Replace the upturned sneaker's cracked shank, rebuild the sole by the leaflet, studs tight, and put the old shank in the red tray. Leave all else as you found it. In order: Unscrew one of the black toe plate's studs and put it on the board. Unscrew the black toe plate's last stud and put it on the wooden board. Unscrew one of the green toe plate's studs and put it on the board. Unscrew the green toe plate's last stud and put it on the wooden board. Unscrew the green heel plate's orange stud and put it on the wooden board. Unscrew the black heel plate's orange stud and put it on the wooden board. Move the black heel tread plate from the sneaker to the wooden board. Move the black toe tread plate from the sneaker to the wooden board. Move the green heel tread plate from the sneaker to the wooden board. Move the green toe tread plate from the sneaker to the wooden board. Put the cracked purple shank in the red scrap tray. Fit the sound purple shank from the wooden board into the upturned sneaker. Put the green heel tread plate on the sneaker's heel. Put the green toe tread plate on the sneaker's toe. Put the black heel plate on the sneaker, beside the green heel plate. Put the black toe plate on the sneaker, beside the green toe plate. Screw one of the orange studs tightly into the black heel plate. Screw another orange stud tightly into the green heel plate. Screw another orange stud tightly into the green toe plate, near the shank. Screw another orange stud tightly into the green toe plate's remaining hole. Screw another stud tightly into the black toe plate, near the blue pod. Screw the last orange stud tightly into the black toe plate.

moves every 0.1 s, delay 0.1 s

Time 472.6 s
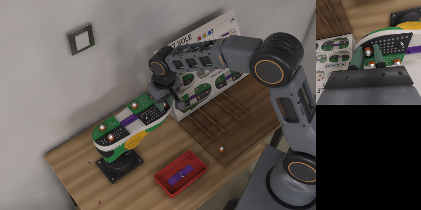C550 R501729435500600500430500429027e564639394

R500500500500443500500
R500500499500444500500
R501499500501444500500
R500500500501443500500
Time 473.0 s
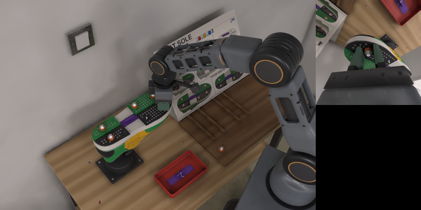C550 R501729435500600500509500400027e564639394

R500500500500443500500
R500500500500443500500
R500500500500443500500
R500500500500443500500
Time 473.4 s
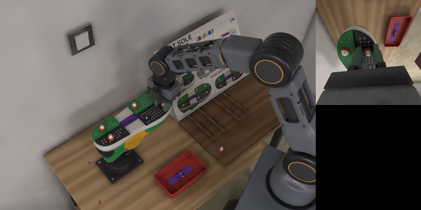C550 R501729435500600500582500443027e564639394

R500500500500447500473
R500500500501468500500
R500500500501489500500
hold
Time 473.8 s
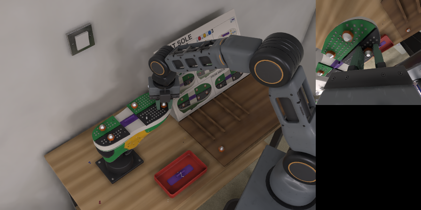C550 R501729435500600500599500511027e564639394

hold
hold
R500500500500504500500
R500500500500525500500
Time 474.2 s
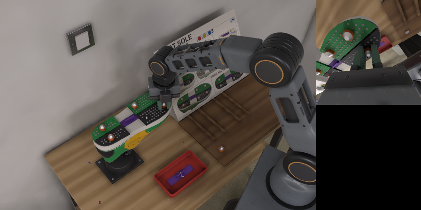C550 R501729435500600500599500512018e564639394

R500500500499546500500
R500500500499555501500
R500500500500557501500
R500500500500557500500
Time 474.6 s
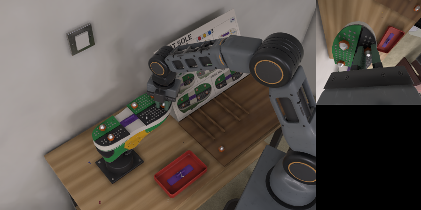C550 R501729435500600500590500455018e564639394

R500500500500556500500
R500500500500556501500
R500500500500557501500
R500500500500557500500
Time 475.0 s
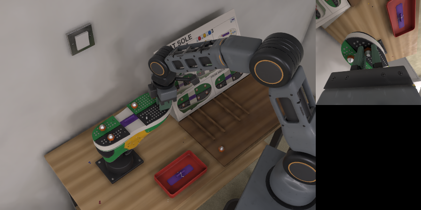C550 R501729435500600500523500403018e564639394

R500500500500556500500
R500500500500556501500
R500500500500557501500
R500500500500557501500
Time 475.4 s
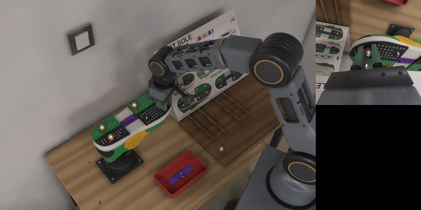C550 R501729435500600500441501419018e564639394

R500500500500557501500
R500500500499556501500
R500500500499556501500
R500500500500557501500
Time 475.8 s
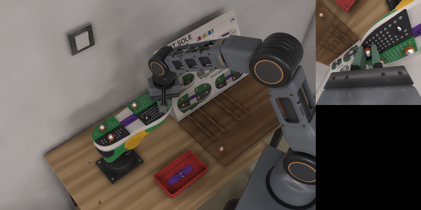C550 R501729435500600500400500494018e564639394

R500500500500557500500
R500500500500556500500
R500500500500556501500
R500500500500557501500
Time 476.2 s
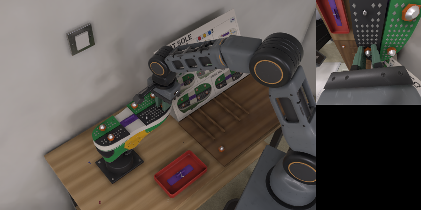C550 R501729435501600500431500573018e564639394

R500500500500557501500
R500500500500556501500
R500500500500552500510
R500500500500533500509
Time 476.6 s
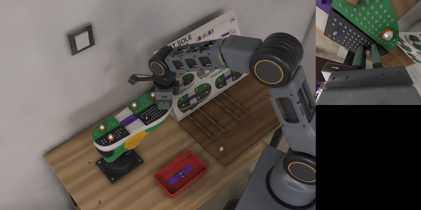C550 R501729435500600500511500599018e564639394

hold
hold
hold
hold
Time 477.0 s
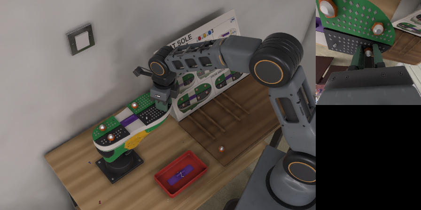C550 R501729435500600500539500592027e564639394

R500500500500496500500
R500500500500476500500
R500500500500455500500
R500500500500445500500
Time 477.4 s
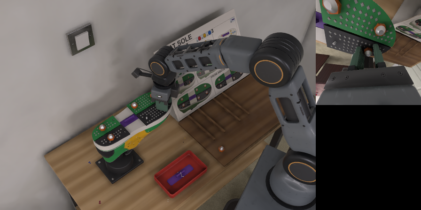C550 R501729435500600500524500597027e564639394

R500500500500443500500
R500500500500444500500
R500499500500444500500
R500499500500443500500
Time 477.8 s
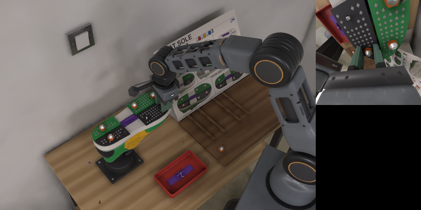C550 R501729435500600500442500582027e564639394

R500500500500443500500
R500501500500444500500
R500500500500443500500
R500500500500443500500
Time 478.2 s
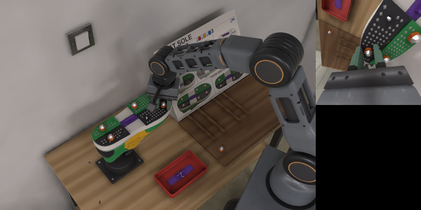C550 R501729435500600500400500509027e564639394

R500500500500444500500
R500500500500444500500
R500500501501443500500
R500500501501443500500
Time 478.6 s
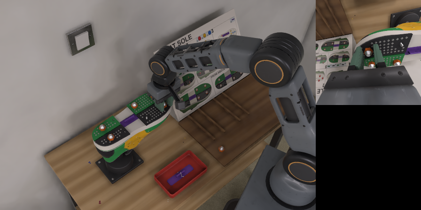C550 R501729435500600500430500429027e564639394

R500500500500444500500
R500500499500444500500
R500500500500443500500
R500500500501443500500
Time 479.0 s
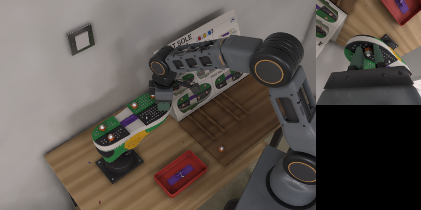C550 R501729435500600500509500400027e564639394

R500500500501443500500
R500500500500444500500
R500500500500444499500
R500500500501444500500
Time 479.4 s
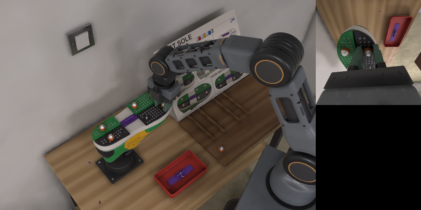C550 R501729435500600500582500443027e564639394

R500499500500447500500
R500499500500468500500
R500500500500489500500
R500500500
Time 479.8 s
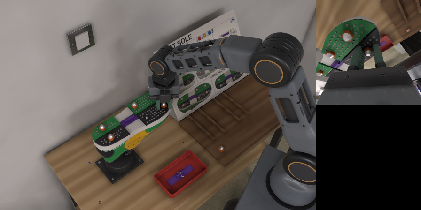C550 R501729435500600500599500511027e564639394

hold
R500500500500501500473
R500500500
hold
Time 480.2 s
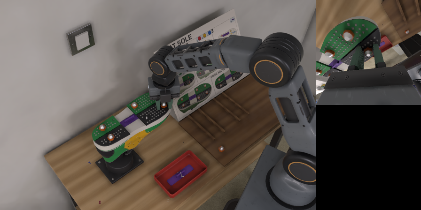C550 R501729435500600500599500512027e564639394

hold
hold
hold
R500500500500504500500
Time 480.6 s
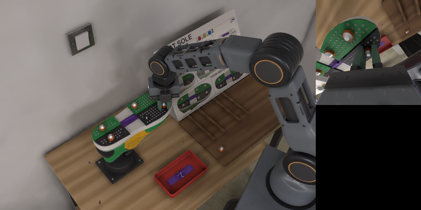C550 R501729435500600500599500512018e564639394

R500500500500524500500
R500500500500545500500
R500500500500555500500
R500500500500556500500
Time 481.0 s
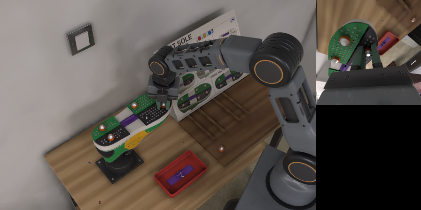C550 R501729435500600500597500476018e564639394

R500500500500557500500
R500500500500556500500
R500500500500556501500
R500500500500557500500
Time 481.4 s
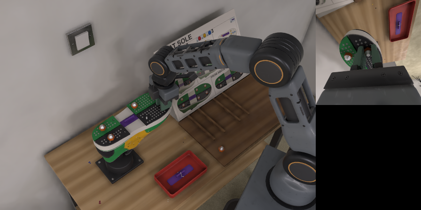C550 R501729435500600500544500410018e564639394

R500500500500557500500
R500500500500557500500
R500500500500556500500
R500500500500556500500
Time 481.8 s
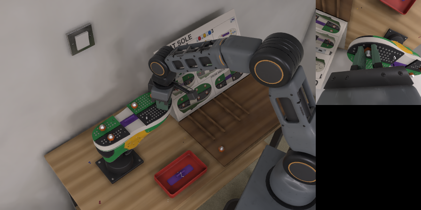C550 R501729435500600500459500409018e564639394

R500500500500557501500
R500500500500557501500
R500500500500557501500
R500500500500557501500
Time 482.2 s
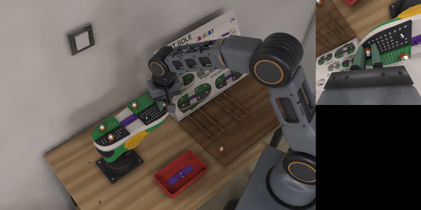C550 R501729435500600500404501472018e564639394

R500500500499556501500
R500500500499556501500
R500500500500557501500
R500500500500557500500
